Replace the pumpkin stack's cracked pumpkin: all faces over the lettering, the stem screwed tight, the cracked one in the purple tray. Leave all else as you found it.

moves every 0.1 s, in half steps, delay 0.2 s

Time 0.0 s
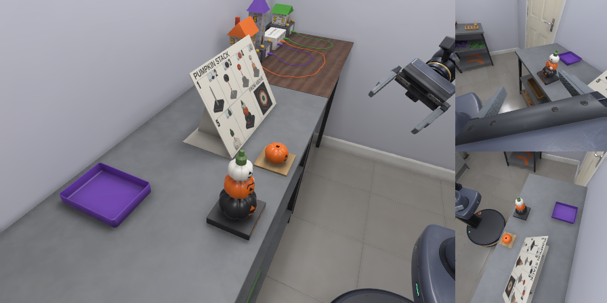C539 R594582392424541450436465569110e647518347

hold
B504500500
B515500500
B529499500
B542498500
B552498500
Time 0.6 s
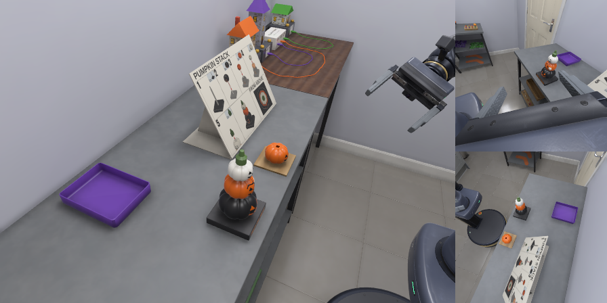C539 R591582393423540450437465569110e645518349

B557499501
B558499501
B555498500
B550498500
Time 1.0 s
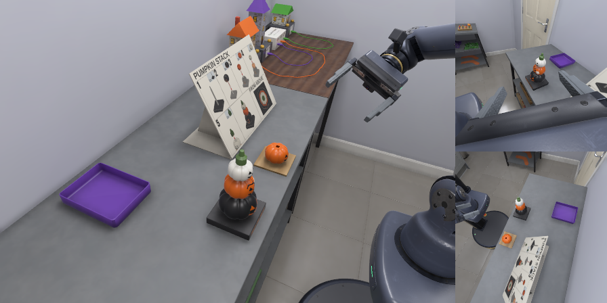C539 R569582403424541450436465569110e625518358

B540499500
B528499500
B512500500
hold
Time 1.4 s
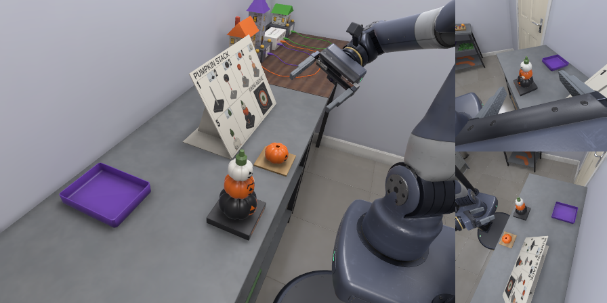C539 R550582412424541450436465569110e605518367

hold
hold
hold
hold
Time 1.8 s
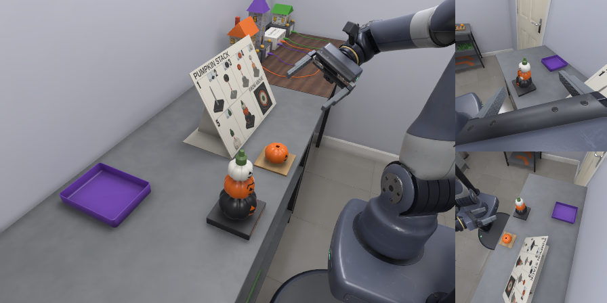C539 R550582413424541450436465569110e603518369

hold
R484508485506504487500
R465516471510510474500
R459516463513512470500
R460518466513512468460
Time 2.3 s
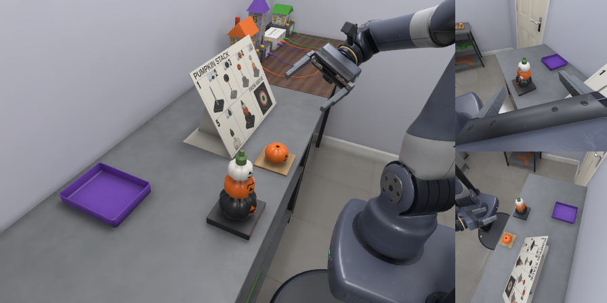C539 R548583412425544451436467569110e603517366

R460518466513512468460
R462516466513512468460
R462516464513510468460
R462516466511510468460
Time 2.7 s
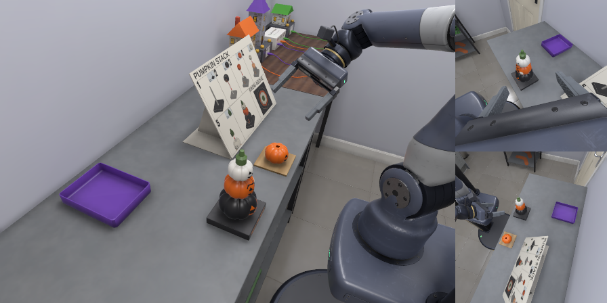C539 R539587404434565463435476572095e607518353

R462516466511512470500
R462514466513512470500
R462514464513512470500
R462514466513512470500
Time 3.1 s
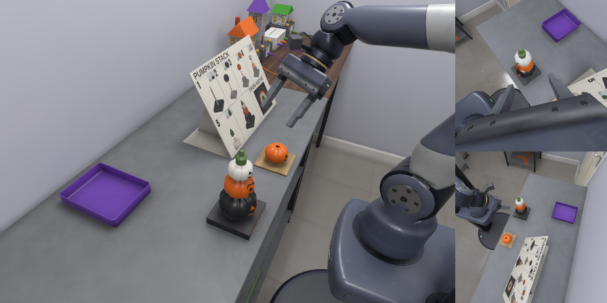C539 R530591396450583474436485576070e613518351

R464514467513512468500
R462514466511512468500
R464514465511510470500
R464514465511510470500
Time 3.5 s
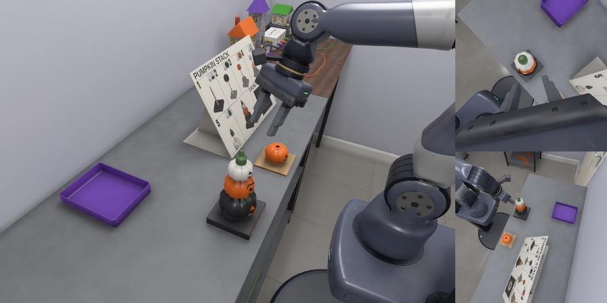C539 R522594389470595487440492580046e611518357

R466512465511512470500
R469510470510510472500
R480506482507506483500
R495502495
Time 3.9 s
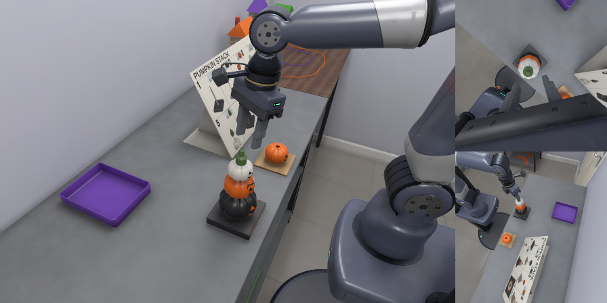C539 R514597381493600497446499584046e597517363

hold
hold
hold
hold
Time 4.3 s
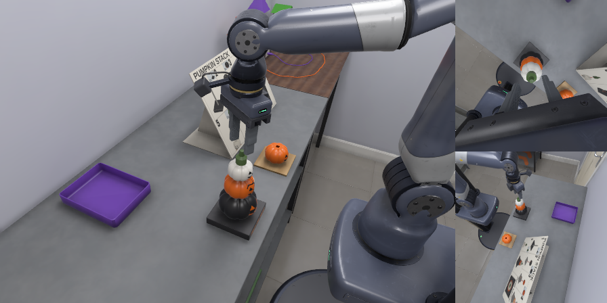C539 R511598379500600500448500586046e591518363

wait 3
R505522504
R509544505
R505546504
R502538501
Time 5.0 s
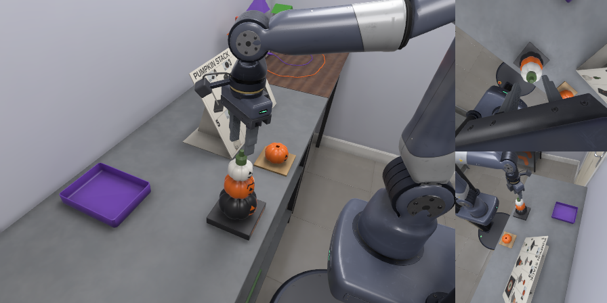C539 R511600379500600500448500586046e591518363

R502524501
hold
hold
R502498501500500500467
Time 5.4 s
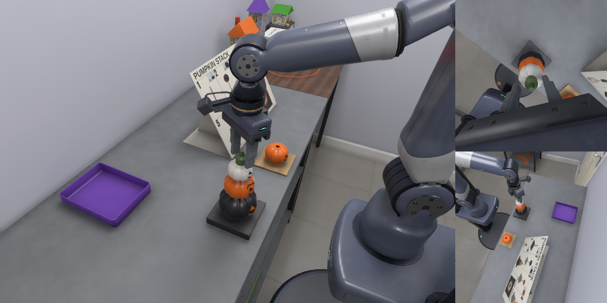C539 R512608379500600500448500586046e589518364

hold
hold
hold
hold
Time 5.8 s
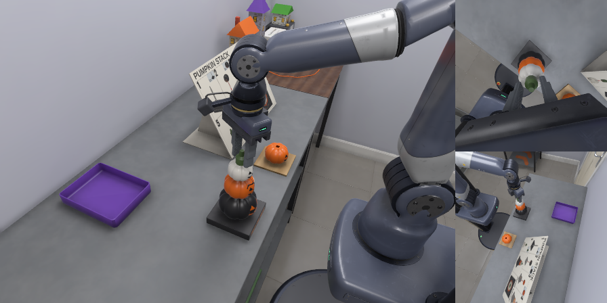C539 R512608379500600500448500586032e589518364

hold
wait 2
R502500501500454500500
R502500501500410500500
R502500499500394500500
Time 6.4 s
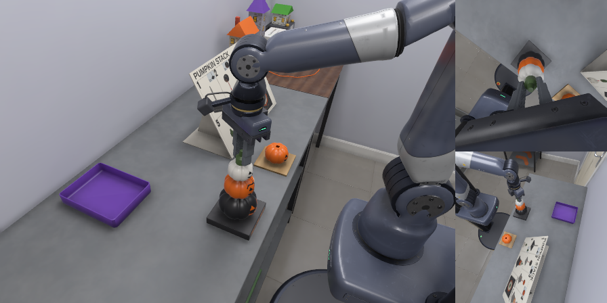C539 R512608380500600500448500586024e589518364

R502500499500390500500
R502500499500392500500
R502500499500392500500
R504500499500394500500
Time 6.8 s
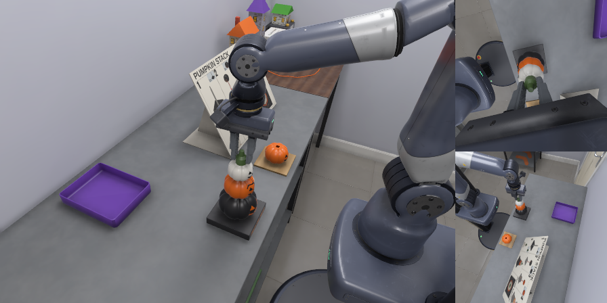C539 R512608380500600500404500528024e589518364

R505500497502394501500
R505500497502392501500
R504500499500390500500
R504500499500390500500
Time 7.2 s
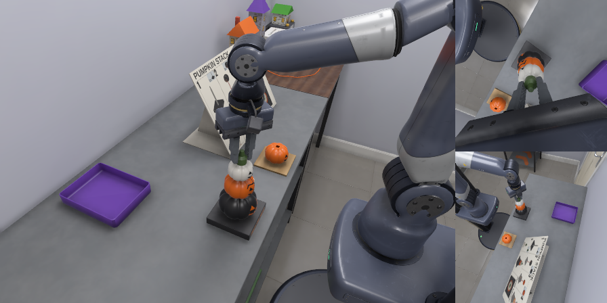C539 R512608380500600500414500450024e589518364

R506500500500392500500
R506500500500390500500
R506500500500392500500
R506500502500392500500
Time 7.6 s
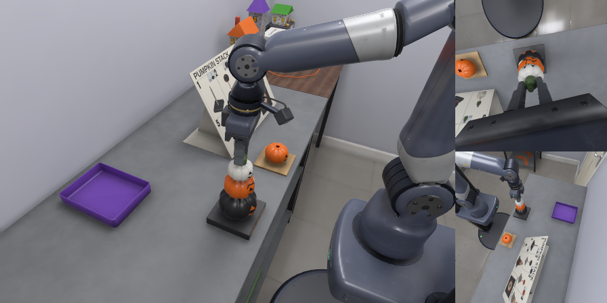C539 R511608379500600500478500402024e589518364

R508500502501392498500
R508500502502390499500
R508500502502392501500
R505500504502392501500
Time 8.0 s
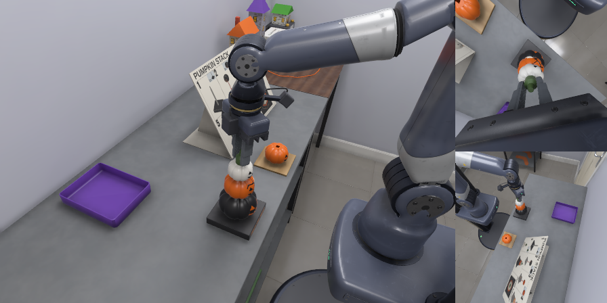C539 R511608379500600499557500418024e589518364

R505500504502392501500
R505500504502390501500
R505502504504392501500
R503502505503390503500
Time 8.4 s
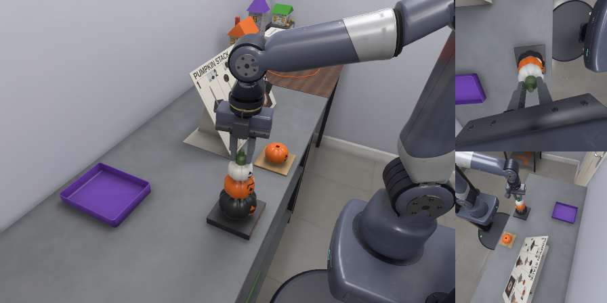C539 R512608379500600499599500485024e589519364

R503502505501392502500
R503502503500392500500
R503502503499398502500
R501502502499438502500
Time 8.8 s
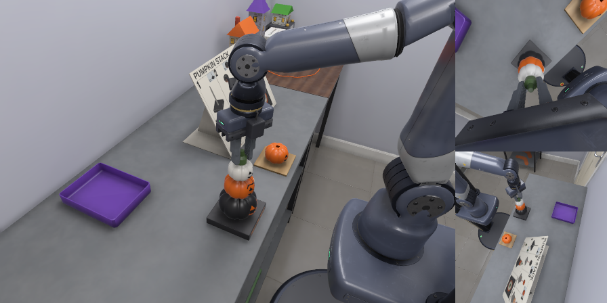C539 R512608379500600500579500562024e589518364

R501502502500478500500
hold
hold
R501502502500502500510
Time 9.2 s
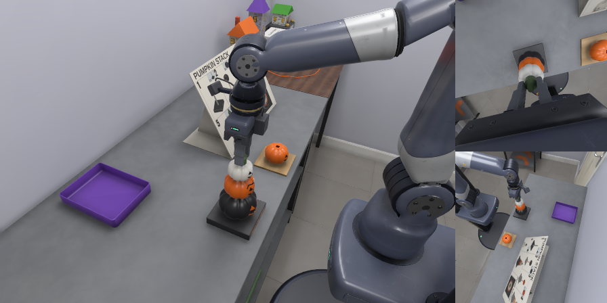C539 R512608379500600500540500592024e589518364

hold
hold
hold
R502498501500508500500
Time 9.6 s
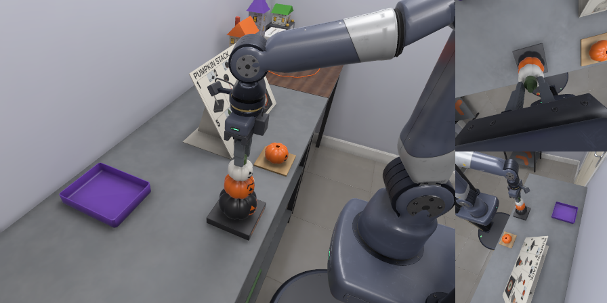C539 R512608379500600500540500591034e589519364

R502498501500546500500
R502498501500588500500
R500500500500606500500
R499500502500610500500
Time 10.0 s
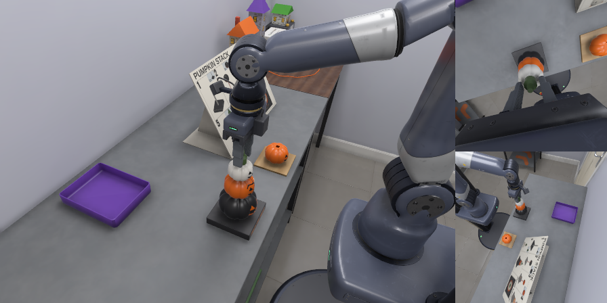C539 R512608379500600500554500584034e589518364

R501500502500610500500
R502500501500608500500
R502498501500610500500
R502498501498612499500
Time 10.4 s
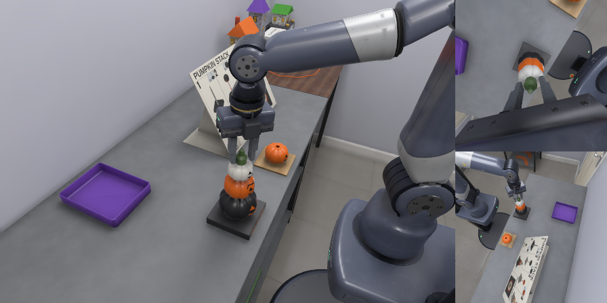C539 R512608380500600500598500518034e589518364

R502500501498612499500
R500500500500608500500
R500500500500610500500
R502498501500608500500
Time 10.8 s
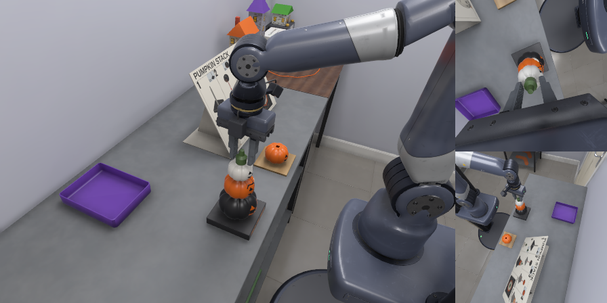C539 R512608379500600500580500440034e589518364

R501500502498612499500
R502500501498610499500
R502500501500610500500
R502498501500610500500
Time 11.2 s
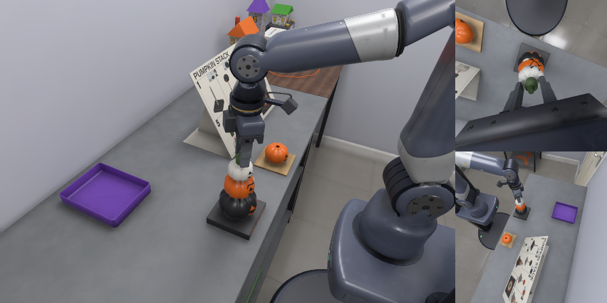C539 R512608379500600500508500400034e589518364

R502498501498610499500
R499500502498610499500
R499500502500610500500
R502500501500610500500
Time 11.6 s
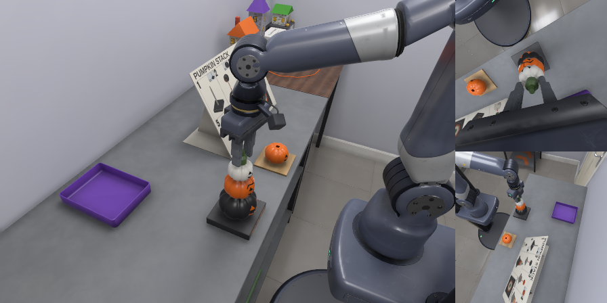C539 R512608379500600500432500427034e589518364

R502498501500610500500
R502498501500610500500
R502500501500612500500
R502500501498604499500
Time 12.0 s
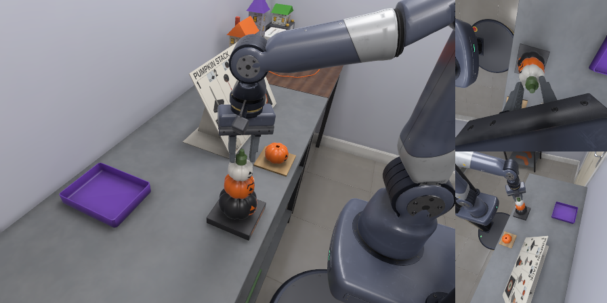C539 R512608380500600500400500501034e589518364

R500500500498562499500
R500500500500524500500
hold
R502498501500500500479
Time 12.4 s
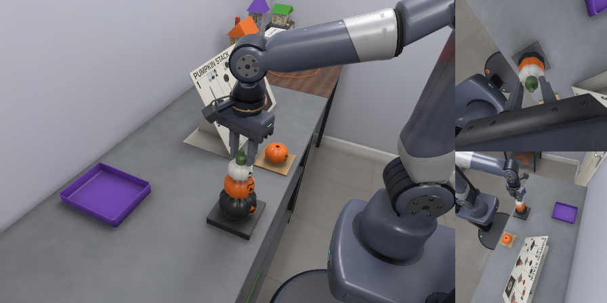C539 R512608379500600499424501565034e589519364

hold
hold
R502500501500498500500
hold
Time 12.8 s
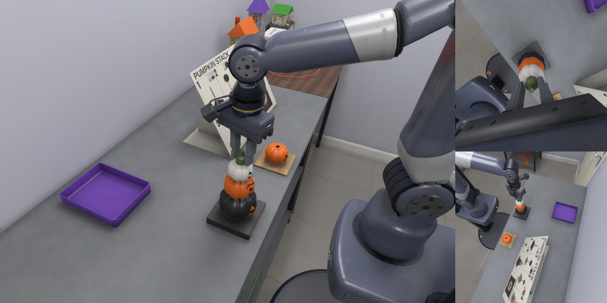C539 R512608380500600500426500567026e589519364

hold
R504500501500454500500
R504500501500408500500
R504500501500392500500
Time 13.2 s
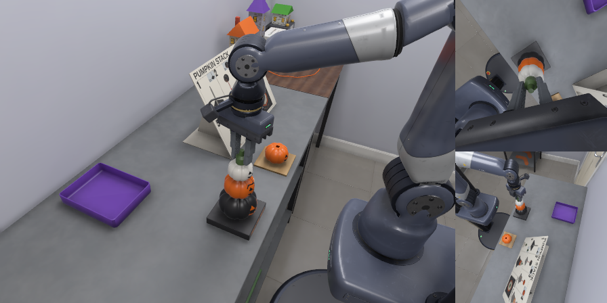C539 R512608380500600500425500566025e589519364

R504500499499390502500
R504500499499390502500
R504500499501388502500
R504500501499390502500
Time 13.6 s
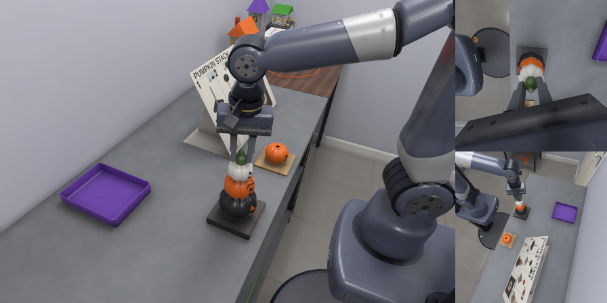C539 R512608380500600500400500497025e589519364

R504500501500390500500
R504500501500388500500
R504500501500388500500
R504500501500390500500
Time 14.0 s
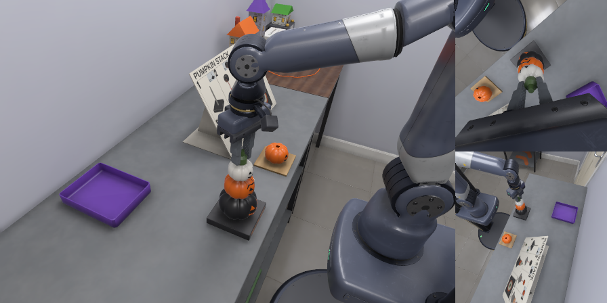C539 R512608379500600500435500424025e589518364

R506500502500388500500
R506500502502390501500
R506500502502388501500
R506500502500388500500
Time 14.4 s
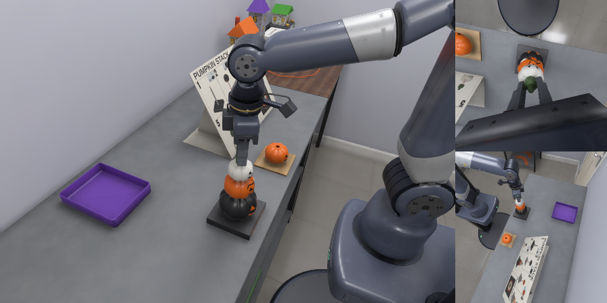C539 R512608379500600500513500401025e589519364

R505500504502388501500
R505500504502388501500
R503500503501390502500
R503500503501390502500
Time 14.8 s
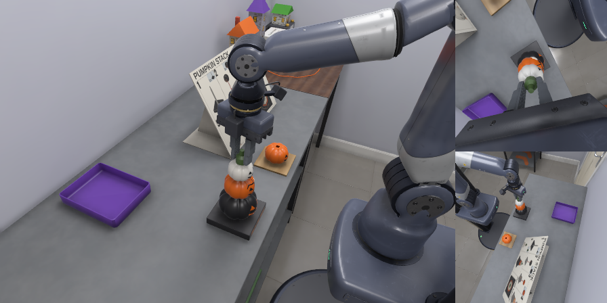C539 R512608379500600500583499444025e589519364

R503500503501388502500
R503500503501388502500
R503500503501390502500
R503500503501390502500
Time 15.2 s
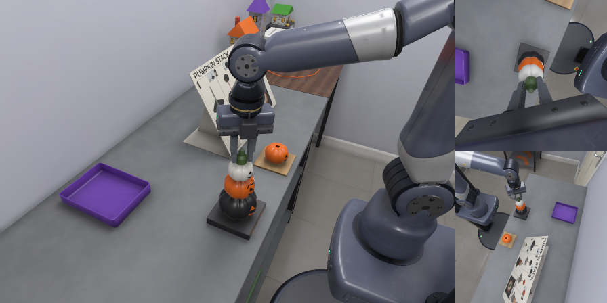C539 R512608379500600499597500524025e589519364

R503500503499396502500
R503502503500434500500
R503502503500476500500
hold
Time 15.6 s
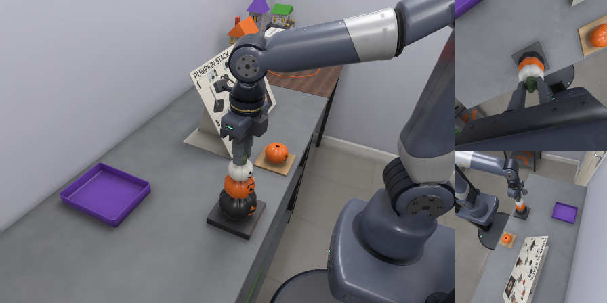C539 R512608379500600500550500587025e589518364

hold
R503502503500500500510
hold
R501500502
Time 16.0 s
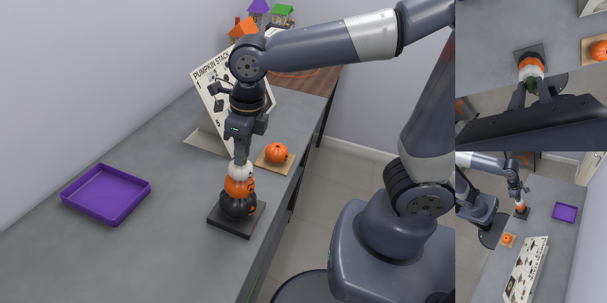C539 R512608379500600500541500591025e589518364

hold
R500498500500508500500
R500500500500546500500
R502500501500588500500
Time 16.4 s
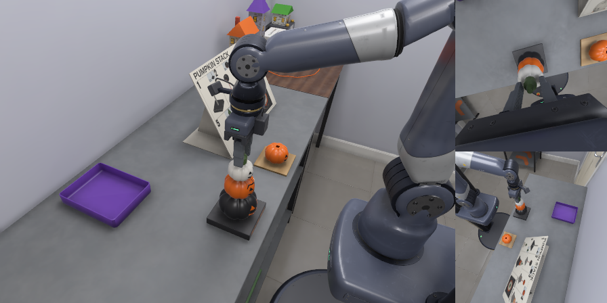C539 R512608380500600500541500591035e589518364

R502500501500606500500
R502498501500610500500
R502498501500612500500
R502500501500612500500
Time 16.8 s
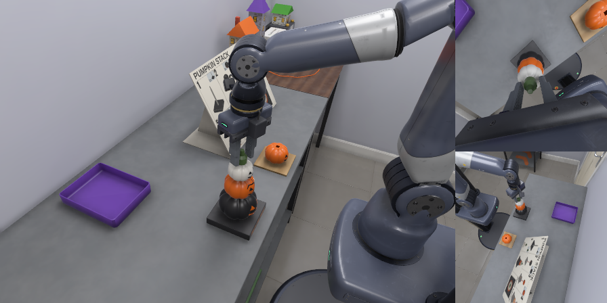C539 R512608380500600500582500557035e589518364

R500500500498608499500
R500500500498610499500
R501498502500610500500
R501500502500610500500
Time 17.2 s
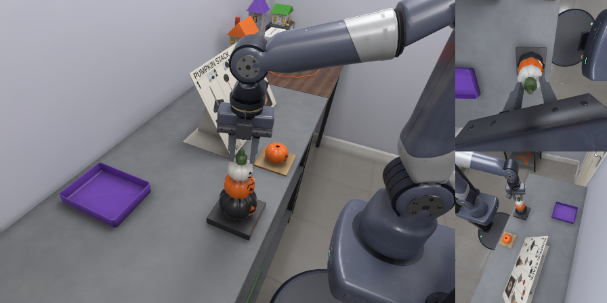C539 R512608379500600500597500477035e589518364

R502500501500612500500
R502500501500608500500
R502498501498608499500
R502498501498612499500
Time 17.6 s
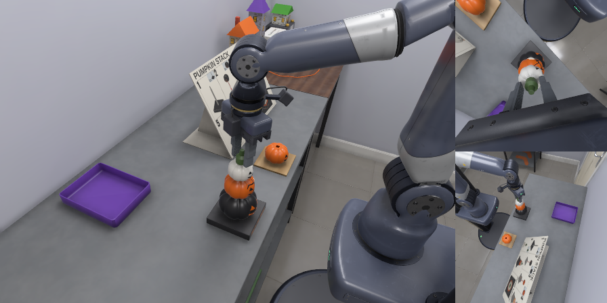C539 R512608380500600500547500412035e589518364

R500500500500610500500
R500500500500608500500
R502500501498608499500
R502498501498610499500
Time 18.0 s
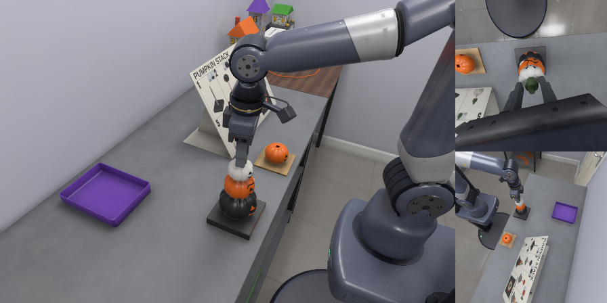C539 R512608379500600500466500406035e589518364

R502498501500610500500
R501500502500610500500
R501500502500610500500
R500500500500604500500
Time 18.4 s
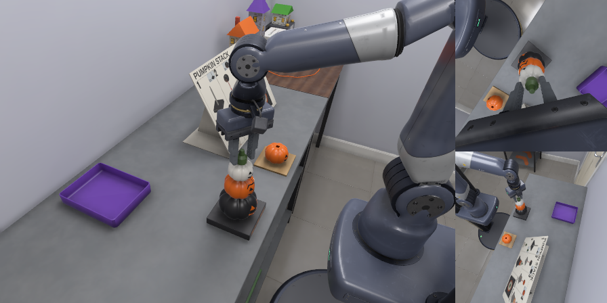C539 R512608379500600500408500461035e589518364

R500498500500564500500
R502498501500524500500
R502500501
R502500501499498502478
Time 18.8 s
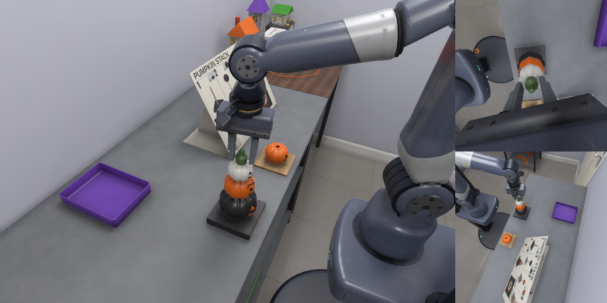C539 R512608379500600500404500529035e589518364

hold
R502498501500500500500
hold
hold
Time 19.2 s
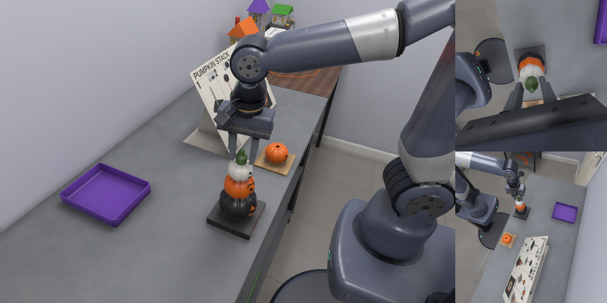C539 R512608379500600500405500530035e589518364

hold
R502500501
hold
hold
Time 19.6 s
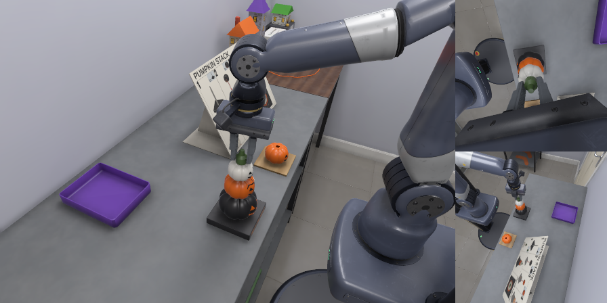C539 R512608380500600500405500530025e589518364

hold
R504500501500458500500
R504500501500414500500
R504500501500400500500
R504500501500398500500
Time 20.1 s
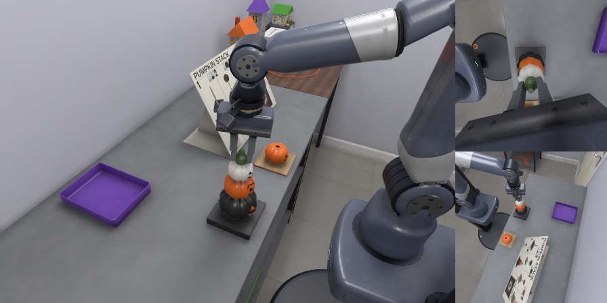C539 R512608380500600500400500509025e589518364

R504500501500398500500
R504500501502398501500
R504500501502398501500
R504500501502396501500
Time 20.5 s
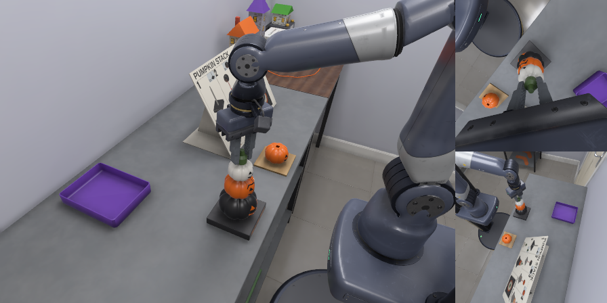C539 R512608379500600500422500438025e589518364

R504500501500398500500
R506500502500398500500
R506500502502398501500
R506500502502398501500
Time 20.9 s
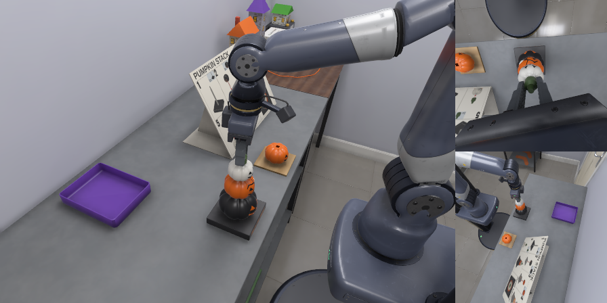C539 R512608379500600499487499401025e589518364

R506500502502396501500
R506502502502398501500
R505502504502398501500
R505502504502398501500
